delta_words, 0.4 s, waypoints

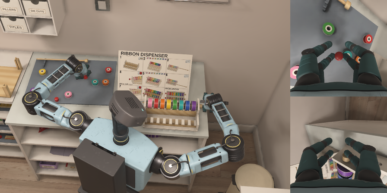R 383 1441 1146, 4 81 59, -6 59 -80, 29, tips 19 -23 131, 19 23 131, -19 23 131, -19 -22 131. L -339 1455 1369, 8 86 50, 90 -28 34, 30, tips 19 23 131, 19 -23 131, -19 -17 133, -19 19 133. Base. Camera 1544, 2 77 64, 100 -2 0

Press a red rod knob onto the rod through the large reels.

R left 1 tipaway 0 open 1t500500500i500500500m500502500r500500500 L right 71 up 10 near 52 tipnear 13 ccw 12 tipright 11 open 1t500500500i500500500m500511497r500490497 B500500500
